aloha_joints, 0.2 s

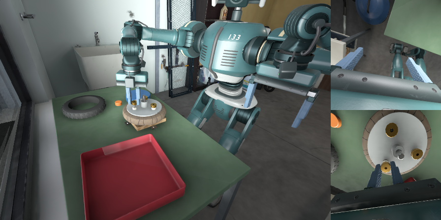R joints 98 28 -98 90 -83 86 -164, 493 -105 99, 0 -1 -100, -71 71 0, 24. L joints 101 77 -78 125 106 -108 50, 329 320 195, -2 1 -100, -1 -100 -1, 110. Torso joints 334. Base. Camera 781 415 412, -57 -64 -52, -76 65 3
[1.764, 1.344, -1.359, 2.184, 1.852, -1.886, 0.877, 1.00, 1.711, 0.486, -1.708, 1.568, -1.449, 1.507, -2.857, 0.21, 0.334, 0.000, 0.000, 0.000]

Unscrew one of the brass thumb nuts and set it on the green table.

[1.764, 1.343, -1.359, 2.184, 1.852, -1.886, 0.879, 1.00, 1.743, 0.508, -1.692, 1.563, -1.422, 1.541, -2.778, 0.16, 0.334, 0.000, 0.000, 0.000]
